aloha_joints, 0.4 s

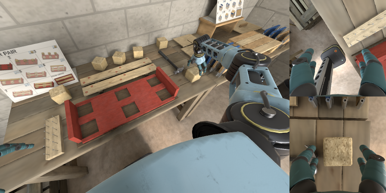R joints 72 66 -84 50 -109 72 -13, 481 -664 73, 1 -34 -94, -100 -3 0, 106, tips 19 -61 131, 19 61 131, -19 61 132, -19 -61 131. L joints 111 96 -112 130 -92 91 1, 339 364 159, 0 0 -100, 84 -54 0, 112, tips 19 66 131, 19 -66 131, -19 -66 131, -19 66 131. Torso joints 711. Base. Head -28 55. Camera 116 -34 588, 50 -27 -82, -47 -88 0
[1.944, 1.682, -1.954, 2.270, -1.607, 1.590, 0.021, 1.00, 0.019, 0.066, 0.131, 0.019, -0.066, 0.131, -0.019, -0.066, 0.131, -0.019, 0.066, 0.131, 1.256, 1.152, -1.468, 0.867, -1.897, 1.249, -0.234, 0.95, 0.019, -0.061, 0.131, 0.019, 0.061, 0.131, -0.019, 0.061, 0.132, -0.019, -0.061, 0.131, 0.711, 0.000, 0.000, 0.000, -0.492, 0.961]

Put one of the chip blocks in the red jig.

[1.944, 1.683, -1.954, 2.271, -1.607, 1.590, 0.021, 1.00, 0.019, 0.066, 0.131, 0.019, -0.066, 0.131, -0.019, -0.066, 0.131, -0.019, 0.066, 0.131, 1.161, 1.070, -1.474, 0.742, -1.865, 1.138, -0.249, 0.95, 0.019, -0.061, 0.132, 0.019, 0.061, 0.131, -0.019, 0.061, 0.131, -0.019, -0.061, 0.131, 0.711, 0.000, 0.000, 0.000, -0.492, 0.961]
